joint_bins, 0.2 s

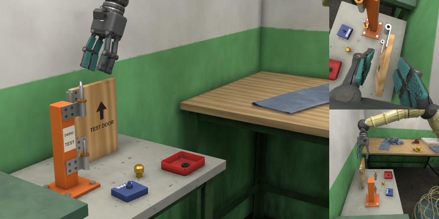R joints 135 -5 4 63 27 -70 85, 930 -31 278, 0 43 -90, 100 3 2, 52. Torso joints 486. Camera -119 894 555, 63 -72 -28, -76 -65 -1

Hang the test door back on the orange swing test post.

119 129 127 116 124 118 125 118 128
